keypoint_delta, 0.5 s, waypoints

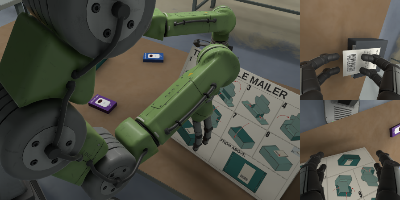R 96 574 537, -18 96 23, -59 -29 76, 126, tips 19 -73 146, 18 73 146, -18 73 146, -18 -73 146. L 259 635 893, 12 95 30, 38 -32 87, 47, tips 18 31 130, 18 -31 131, -18 -31 131, -18 31 131. Base. Camera 1494, 0 67 74, 100 0 0

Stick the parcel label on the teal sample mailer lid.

R500500499i500500500m500500500r500500500 L507515514503495506500500499t500500500i500499500m500499500r500500500 B500500500
